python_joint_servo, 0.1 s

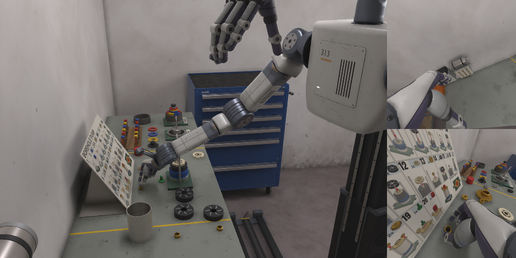R joints 23 29 -21 47 -11 -53 125, 576 -544 837, 43 -5 -90, -11 -99 0, 17, tips 15 24 124, 15 69 125, 7 43 75, -10 40 66, -22 39 60. L joints 117 45 -76 101 85 -98 55, 531 191 1496, 0 0 -100, -100 0 0, 96, tips 15 12 123, 21 -106 124, 4 -106 125, -13 -107 122, -28 -104 102. Torso joints 914. Base. Camera 823 665 1589, -35 -85 -39, -92 38 -1
right.servo_j([0.402, 0.513, -0.367, 0.827, -0.197, -0.921, 2.173])
right.gripper.move(0.017)
right.move_thumb(0.015, 0.024, 0.124)
right.move_index(0.015, 0.069, 0.125)
right.move_middle(0.007, 0.043, 0.075)
right.move_ring(-0.010, 0.040, 0.066)
right.move_little(-0.022, 0.039, 0.060)
left.servo_j([2.046, 0.789, -1.323, 1.762, 1.476, -1.717, 0.954])
left.gripper.move(0.096)
left.move_thumb(0.015, 0.012, 0.123)
left.move_index(0.021, -0.106, 0.124)
left.move_middle(0.004, -0.106, 0.125)
left.move_ring(-0.013, -0.107, 0.122)
left.move_little(-0.028, -0.104, 0.102)
torso.move(0.914)
base.move(0.000, 0.000, 0.000)

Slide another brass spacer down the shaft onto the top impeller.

right.servo_j([0.413, 0.502, -0.371, 0.790, -0.209, -0.898, 2.183])
right.move_middle(0.006, 0.043, 0.075)
right.move_little(-0.021, 0.039, 0.060)
